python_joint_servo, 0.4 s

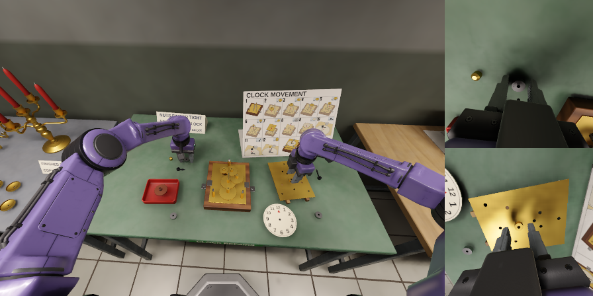R joints 78 56 83 94 -72 -88 -32, 517 -289 55, 0 0 -100, 99 12 0, 34. L joints 94 7 34 48 -25 -65 38, 632 166 15, 0 0 -100, -6 -100 0, 38. Torso joints 806. Base. Head 0 50. Camera 127 0 698, 64 0 -77, 0 -100 0
right.servo_j([1.369, 0.980, 1.445, 1.641, -1.257, -1.531, -0.551])
right.gripper.move(0.034)
left.servo_j([1.637, 0.116, 0.585, 0.837, -0.438, -1.128, 0.657])
left.gripper.move(0.038)
torso.move(0.806)
base.move(0.000, 0.000, 0.000)
head.move(0.000, 0.874)

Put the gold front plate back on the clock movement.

right.servo_j([1.328, 0.966, 1.445, 1.617, -1.296, -1.488, -0.571])
left.servo_j([1.645, 0.119, 0.585, 0.845, -0.438, -1.129, 0.660])
torso.move(0.804)
